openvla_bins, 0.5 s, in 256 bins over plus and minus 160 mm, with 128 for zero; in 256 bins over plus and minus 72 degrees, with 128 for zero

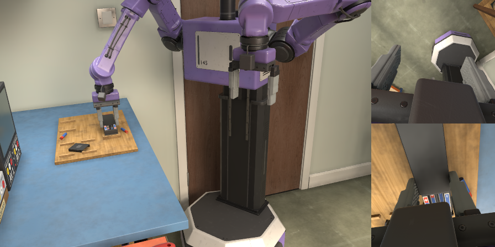R -292 -4 1315, 4 92 38, 96 -14 25, 47. L 172 -70 887, 4 93 38, -80 -19 56, 94. Camera 526, -4 -93 -38

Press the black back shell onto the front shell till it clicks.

128 134 131 128 128 128 103 128 128 128 128 128 128 255
